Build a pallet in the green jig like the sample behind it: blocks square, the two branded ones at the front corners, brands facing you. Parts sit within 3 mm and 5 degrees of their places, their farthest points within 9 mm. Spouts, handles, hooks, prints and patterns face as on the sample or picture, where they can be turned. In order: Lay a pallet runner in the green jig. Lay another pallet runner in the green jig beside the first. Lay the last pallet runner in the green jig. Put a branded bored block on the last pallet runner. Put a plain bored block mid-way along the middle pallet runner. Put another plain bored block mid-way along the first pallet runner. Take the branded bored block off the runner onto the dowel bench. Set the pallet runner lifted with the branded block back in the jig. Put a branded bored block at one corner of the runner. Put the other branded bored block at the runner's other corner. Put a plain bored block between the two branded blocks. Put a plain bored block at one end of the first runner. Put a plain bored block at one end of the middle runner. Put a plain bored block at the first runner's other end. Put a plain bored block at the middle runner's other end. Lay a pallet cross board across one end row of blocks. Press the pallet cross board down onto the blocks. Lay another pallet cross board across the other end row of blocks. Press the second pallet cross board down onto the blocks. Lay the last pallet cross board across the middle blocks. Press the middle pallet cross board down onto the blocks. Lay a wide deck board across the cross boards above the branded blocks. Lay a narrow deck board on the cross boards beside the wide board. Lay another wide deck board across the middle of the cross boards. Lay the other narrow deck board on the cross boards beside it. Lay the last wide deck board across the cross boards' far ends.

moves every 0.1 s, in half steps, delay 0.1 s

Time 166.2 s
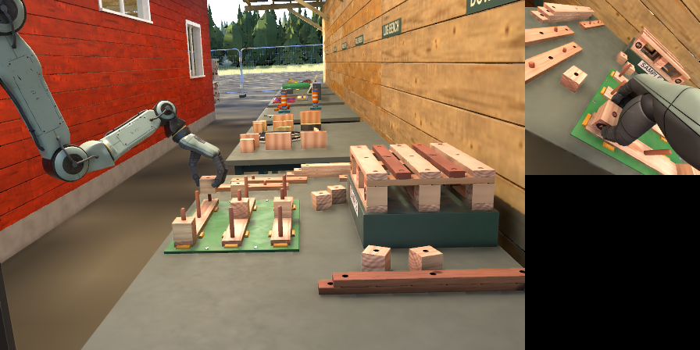C513 R450594636500600501600500492044t518525648i527588650m505588650r484581646e361559576

R497544499
R500534500
R500526500
hold
R497516499
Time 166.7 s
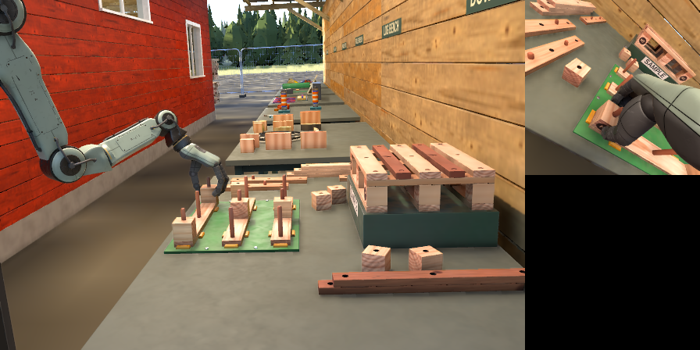C513 R450599636501600501600500492044t518525648i527588650m505588650r484581646e360559575

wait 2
R497508499t502517497i500489498m500493499
R497502499t501500500i500499500m500499500
R500500500t500499500i500501500m500500499r500501500
Rm500501500
R497496499t500500499i500501500m500501500r500502500
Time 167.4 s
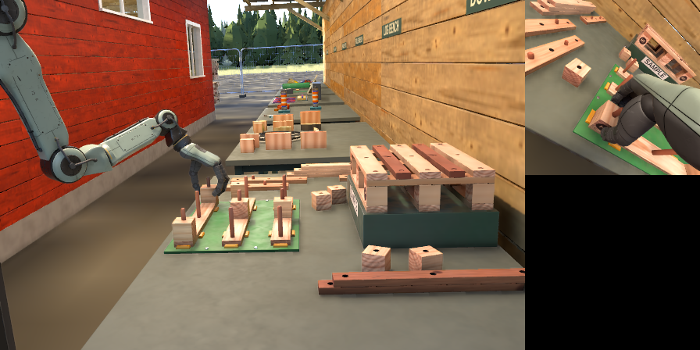C513 R450599636500600500600500492048t518523648i527590650m505590650r484582646e360560575

R498488501m500501500r500502500
R501472502t500496500i500504500m500504500r500505500
R504456504t500492500i500508499m500508499r500512500
R513444518t501490501i500510500m500509500r500514500
R527444536t501493501i500505500m500505500r500512500
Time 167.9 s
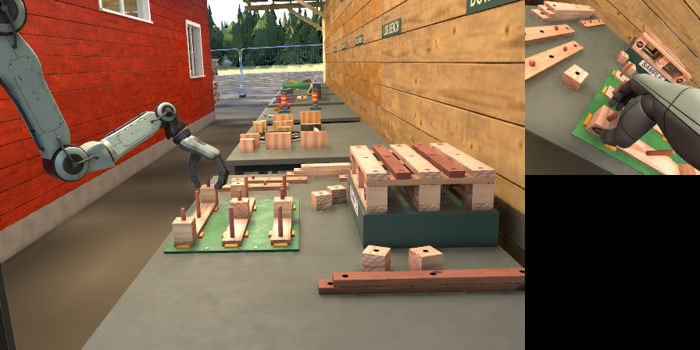C513 R451590638500600501600500492064t518516648i527598650m505598650r484594646e363558578

R543464559500498500500t501497500m500501500r500506500
R555490575
R557510579500498500500
R556520577500496500500
R549522567
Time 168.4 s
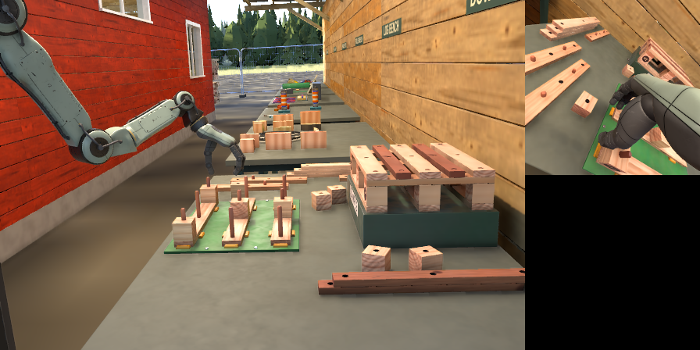C513 R466587658499600500600501495068t519513648i527599650m505599650r484600646e377548594

R540522554
R528524538501498497500
R518522522
R508516512
R503510505
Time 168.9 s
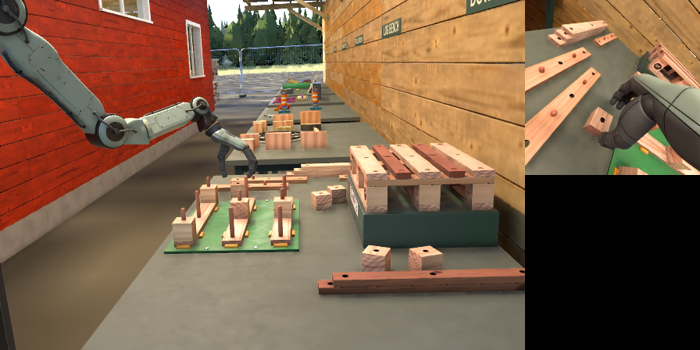C513 R473593667500600499600500496068t519513648i527599650m505599650r484600646e383541602

hold
R502502499
hold
R500500500
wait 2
R500514500
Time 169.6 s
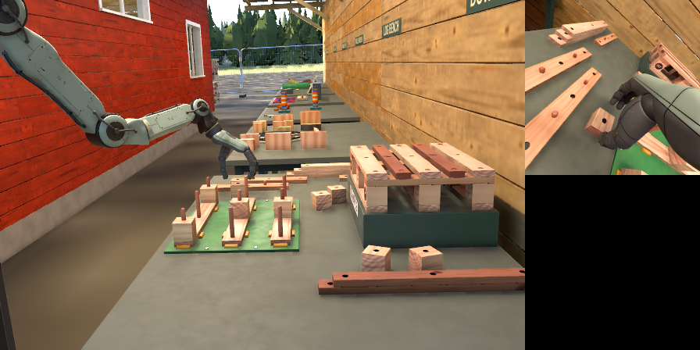C513 R473594667500600500600500496068t519513648i527599650m505599650r484600646e383541602

R500528500
R499538498
R497540499t500503501i500498500m500498500r500498500
R497534499t500507501i500495500m500495500r500495500
R500522500t500510500i500492500m500492500r500492500
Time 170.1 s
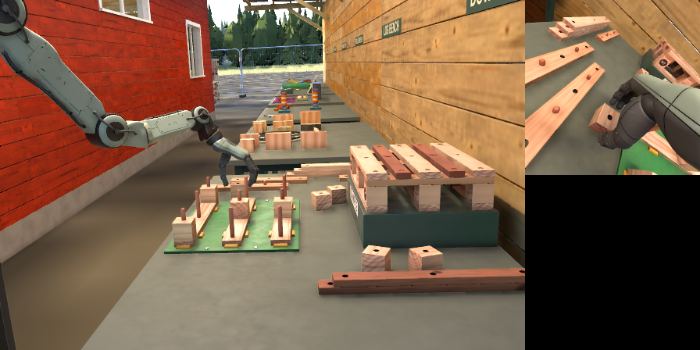C513 R473602667500600500600500496065t519514649i527598650m505598650r484599646e383541602

R500512500t500511500i500490500m500490500r500490500
R500506500t500510500i500490500m500489500r500489500
R500502500t500510500i500489500m500489500r500489500
Rt500505499i500497499m500499499r500497500
Rt502520495i500491497m500497497
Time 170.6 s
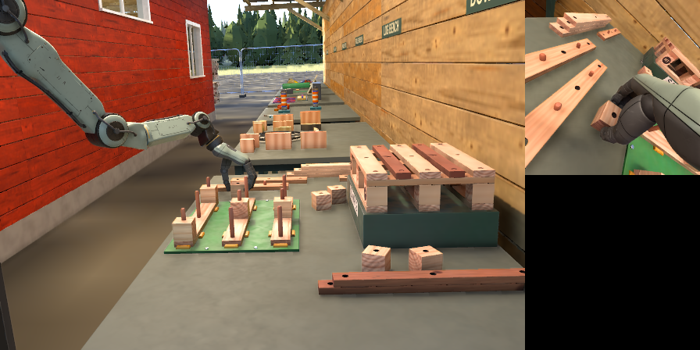C513 R473604667500600500600500496046t519523650i527587651m505587651r484583646e383541602

Rt503533490i500484495m500493496
Rt503534489i499481495m500491497
Rt502534490i499478495m501487497r500499500
R500488500t502533490r500498500
R500466500i500477495
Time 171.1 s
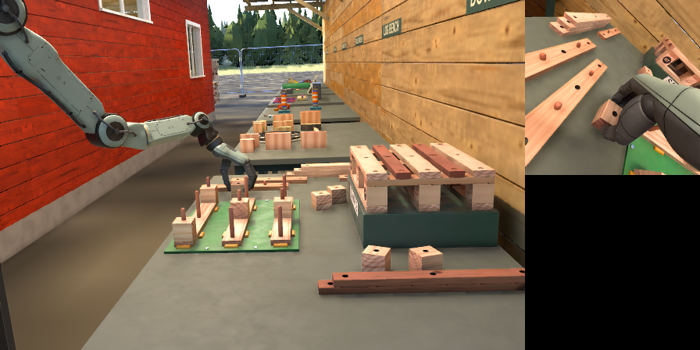C513 R473605667500600500600500496044t520526648i527589650m505589650r484584646e383541602

R499444494
R495426485
R489420468
R483424448
R477438431501502502500
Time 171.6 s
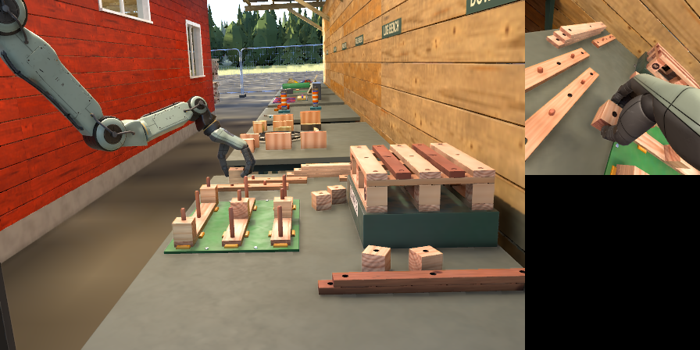C513 R471587662501600500600499496044t519526648i527589650m506589650r484583646e380545597

R472454416
R467468407498502501500
R467476402
R466482401
R466484401
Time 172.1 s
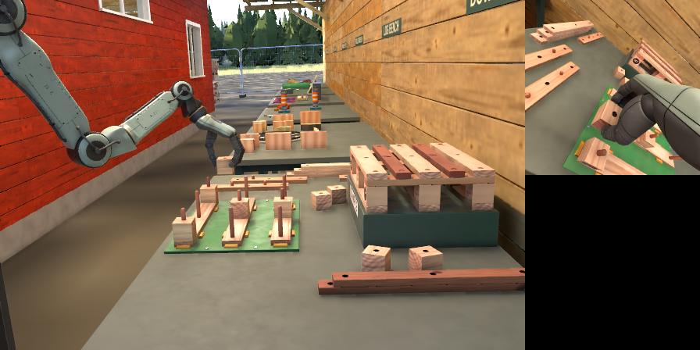C513 R462576638501600501600499494044t519526648i527589650m506589650r484583646e371555582

R466486401498502501500
R466486401
R466486401497502504500
R466488401
R467494407498502501500
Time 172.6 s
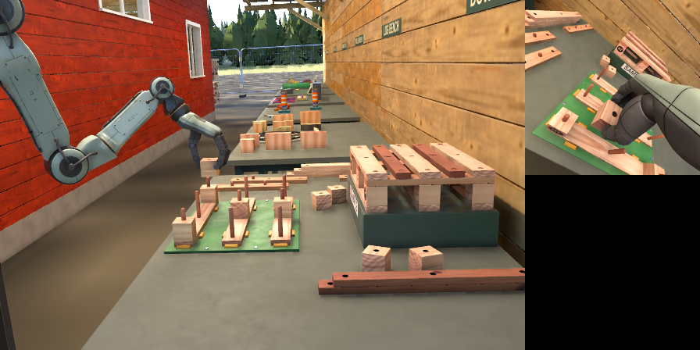C513 R453571611500600501600500493044t519526648i527589650m506589650r484583646e360561568

R473502418
R480510436498502501500
R488516461
R493520481
R498516492
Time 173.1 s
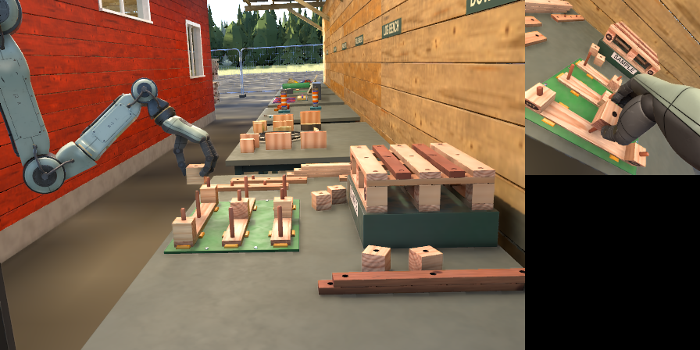C513 R447573594500600500600500492044t519526648i527589650m506589650r484583646e350563561

R501508497
R499502498
hold
hold
hold
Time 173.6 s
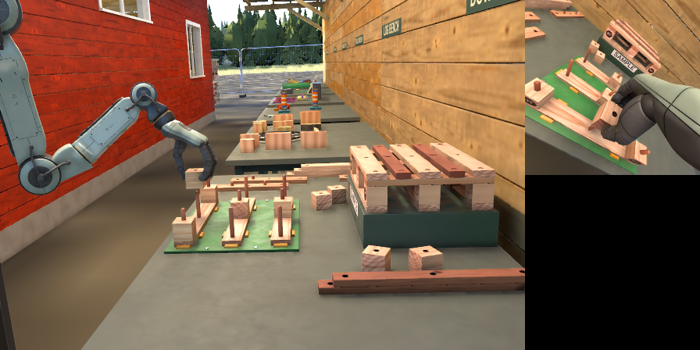C513 R447575593500600500600500492044t519526648i527589650m506589650r484583646e350563560

R500506500
R500510500t504533490i499478495
R497512499501500497500
R497514499
R500514500
R500514500
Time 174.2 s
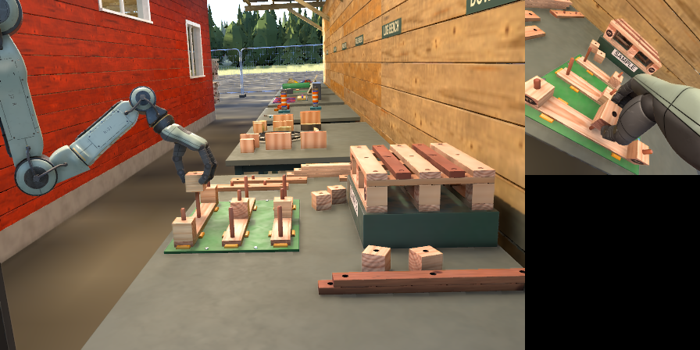C513 R446578593501600500600499492044t520526648i527589650m506589650r484583646e347563559

R500520500
R500528500
R500542500
R500556500
R500562500
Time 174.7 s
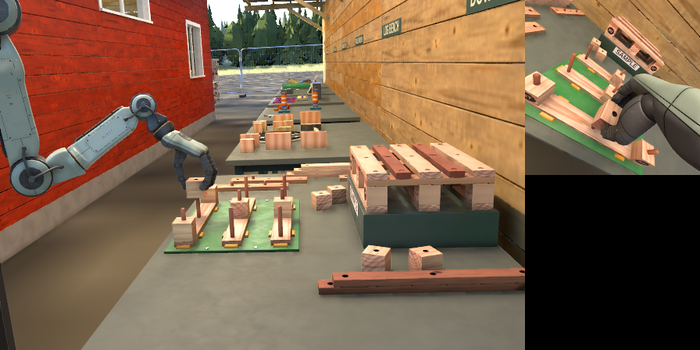C513 R447585593501600500600499492044t520526648i527589650m505589650r484583646e344563557

R500562500
R498558501
R498552501
R500540500
R500530500
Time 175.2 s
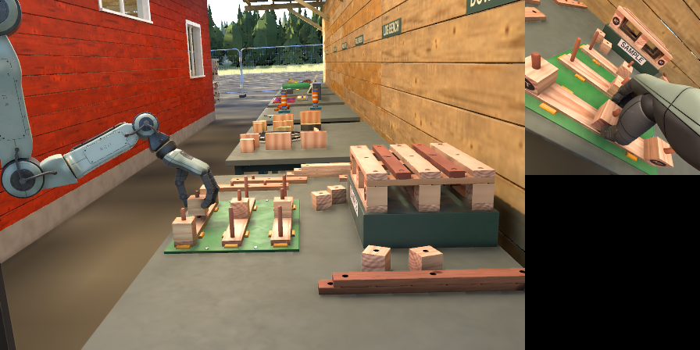C513 R447598593501600500600499492044t520526648i527589650m505589650r484583646e340563556

R498520501
R498518501
hold
hold
R498510501t501518496i500489498m500494499
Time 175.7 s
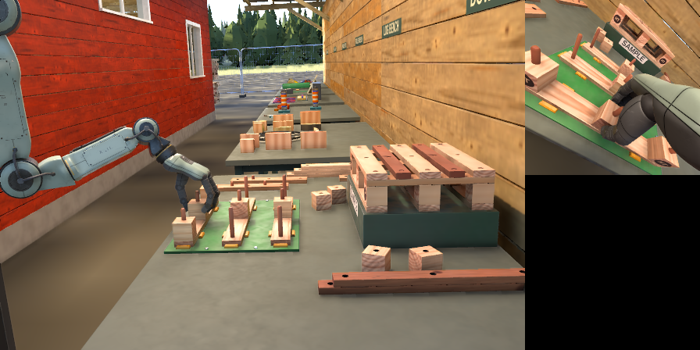C513 R447599593502600500600498492044t520526648i527588650m505589650r484583646e340563556

R498504501t500499500i500499500m500499500
R500502500i500501500m500501500r500501500
hold
R497496499t500501500i500501500m500501500r500502500
R498488501t500499500i500501500m500501500r500502500
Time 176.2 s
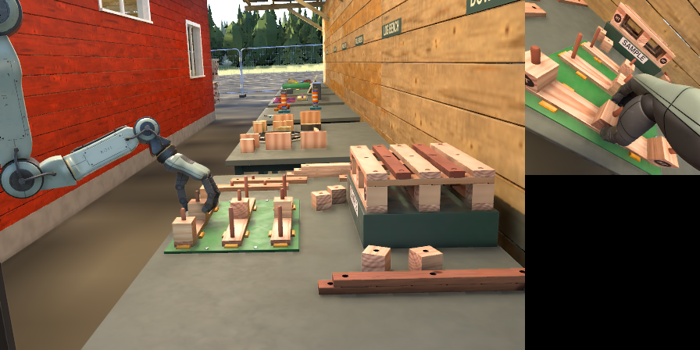C513 R447599593501600500600499492049t520524648i527591650m505591650r484584646e340563556

R502474504t500495500i500504500m500504500r500505500
R507460510500496500500t500491500i500508500m500509500r500511500
R518452527500488500500t500490500i500509500m500510500r500514500
R528452544499482503500t500494500i500505500m500505500
R532462551499478503500i500501500m500500499
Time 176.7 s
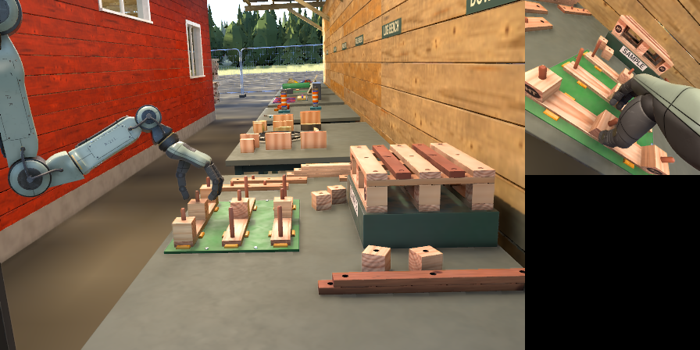C513 R450588599500600500600500500068t520513649i527600650m505601650r484599646e348563559

R532474551500480500500i500499500m500498500
R524482539500484500500m500499500
R515488526500488500500
R508496512
hold
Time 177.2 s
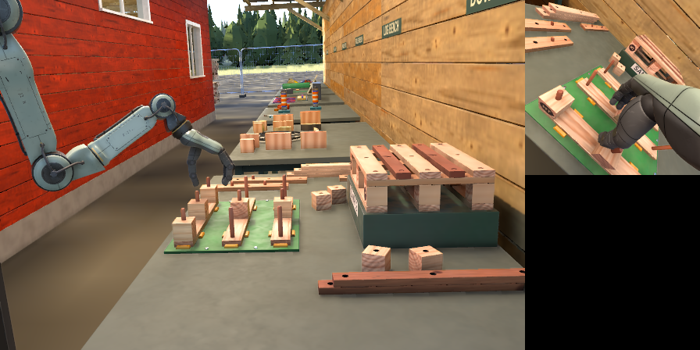C513 R456583608500600499599500514068t520513648i527599650m505599650r484600646e357562564

hold
hold
B501500500
B508500500
B518500501
B527500501
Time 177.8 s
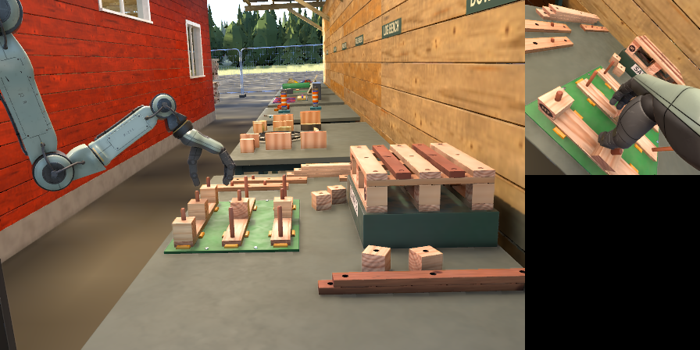C513 R458583608501600500599499513068t520513648i527599650m505599650r484600646e360562564

B535500500
B543500500
B549500500
B553500500
B556500500
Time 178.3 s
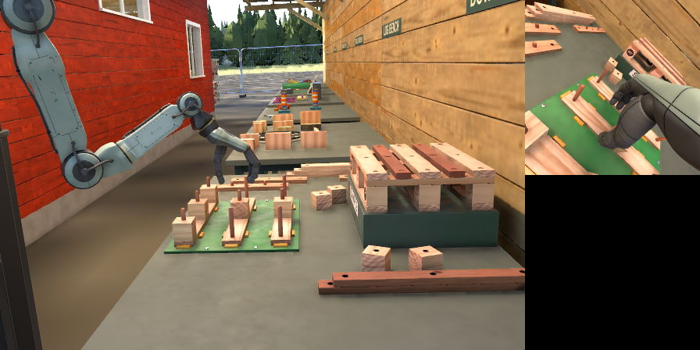C513 R481583610500600500599500514068t520513648i527599650m505599650r484600646e385562567

B559500501
B559500501
B558500500
B556500500
B552500500
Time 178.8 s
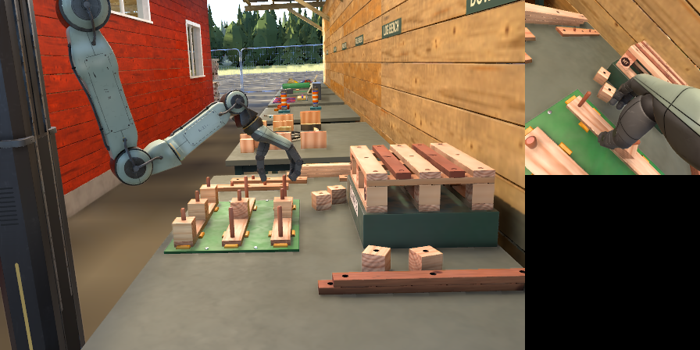C513 R514584614500600500599500514068t520513648i527599650m505599650r484600646e417562570

B546500500
B539500500
B532500500
B524500500
B515500500
